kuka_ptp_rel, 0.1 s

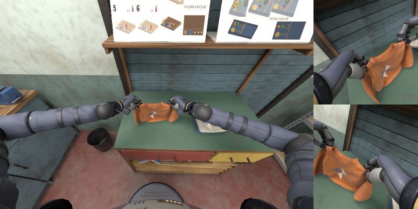R joints 54 51 -73 118 18 -42 76, 556 -86 957, 27 41 -87, 90 20 38, 0, tips 14 54 119, 24 57 126, 4 59 127, -12 50 122, -28 52 110. L joints 75 55 -98 116 13 -32 92, 559 106 957, 25 -42 -87, -90 24 -37, 0, tips 15 -53 119, 25 -58 126, 3 -58 125, -12 -51 122, -28 -53 109. Torso joints 722. Base. Head 0 47. Camera 137 -1 1432, 68 0 -73, 0 -100 0

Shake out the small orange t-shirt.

R: PTP_REL {A1 -3.85, A2 -0.34, A3 -0.65, A4 -0.02, A5 -4.86, A6 -0.33, A7 2.38}
L: PTP_REL {A1 -4.48, A2 -0.43, A3 0.39, A4 0.18, A5 -4.02, A6 -1.73, A7 1.96}
